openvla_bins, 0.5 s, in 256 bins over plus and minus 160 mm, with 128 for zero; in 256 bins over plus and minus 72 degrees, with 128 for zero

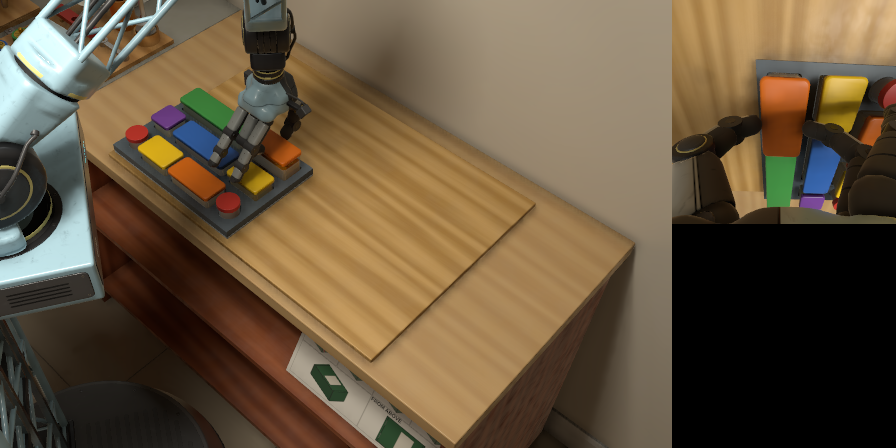R -132 -167 1679, -2 66 75, -68 54 -49, 51, tips 0 -41 164, 30 125 156, 0 33 161, -30 129 153. Base. Camera 1243, 2 -66 -75

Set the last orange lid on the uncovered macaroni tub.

128 136 132 132 128 127 59 128 128 128 128 128 128 128 128 128 128 128 128 128 128 128
